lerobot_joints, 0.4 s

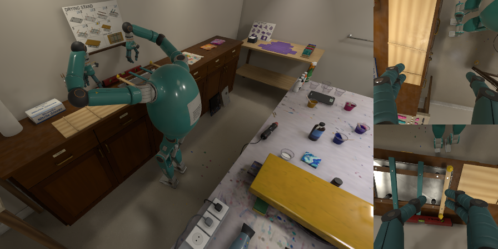R joints 104 54 -51 98 109 -115 -16, 410 -132 424, 0 -1 -100, 1 100 -1, 35, tips 0 -27 145, 12 26 147, -12 26 147. L joints 90 90 -40 113 -62 115 -126, 340 319 428, 1 0 -100, -100 0 -1, 121, tips 0 70 146, 12 -69 147, -12 -69 147. Torso joints 480. Base. Camera -632 909 1007, 35 -65 -67, -88 -48 0
{"right_j1.pos": 103.7, "right_j2.pos": 53.7, "right_j3.pos": -50.6, "right_j4.pos": 98.1, "right_j5.pos": 108.9, "right_j6.pos": -115.3, "right_j7.pos": -15.8, "right_grip.pos": 28, "right_thumb_x.pos": 0.0, "right_thumb_y.pos": -26.8, "right_thumb_z.pos": 145.3, "right_index_x.pos": 11.5, "right_index_y.pos": 25.6, "right_index_z.pos": 146.8, "right_middle_x.pos": -11.5, "right_middle_y.pos": 25.6, "right_middle_z.pos": 146.6, "left_j1.pos": 89.6, "left_j2.pos": 89.6, "left_j3.pos": -40.3, "left_j4.pos": 112.8, "left_j5.pos": -61.9, "left_j6.pos": 115.1, "left_j7.pos": -126.1, "left_grip.pos": 96, "left_thumb_x.pos": 0.0, "left_thumb_y.pos": 69.9, "left_thumb_z.pos": 145.6, "left_index_x.pos": 11.5, "left_index_y.pos": -68.6, "left_index_z.pos": 147.0, "left_middle_x.pos": -11.5, "left_middle_y.pos": -68.5, "left_middle_z.pos": 147.2, "t1.pos": 479.8, "forward.pos": 0.0, "left.pos": 0.0, "turn_left.pos": 0.0}

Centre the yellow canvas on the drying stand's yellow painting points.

{"right_j1.pos": 103.8, "right_j2.pos": 53.7, "right_j3.pos": -50.6, "right_j4.pos": 98.0, "right_j5.pos": 108.9, "right_j6.pos": -115.4, "right_j7.pos": -15.7, "right_grip.pos": 28, "right_thumb_x.pos": 0.0, "right_thumb_y.pos": -26.5, "right_thumb_z.pos": 145.3, "right_index_x.pos": 11.5, "right_index_y.pos": 25.0, "right_index_z.pos": 146.2, "right_middle_x.pos": -11.5, "right_middle_y.pos": 25.4, "right_middle_z.pos": 146.8, "left_j1.pos": 89.6, "left_j2.pos": 89.7, "left_j3.pos": -40.2, "left_j4.pos": 112.8, "left_j5.pos": -61.9, "left_j6.pos": 115.1, "left_j7.pos": -126.2, "left_grip.pos": 96, "left_thumb_x.pos": 0.0, "left_thumb_y.pos": 69.6, "left_thumb_z.pos": 145.4, "left_index_x.pos": 11.5, "left_index_y.pos": -69.0, "left_index_z.pos": 146.9, "left_middle_x.pos": -11.5, "left_middle_y.pos": -68.9, "left_middle_z.pos": 147.1, "t1.pos": 479.8, "forward.pos": -0.1, "left.pos": 11.4, "turn_left.pos": 3.0}
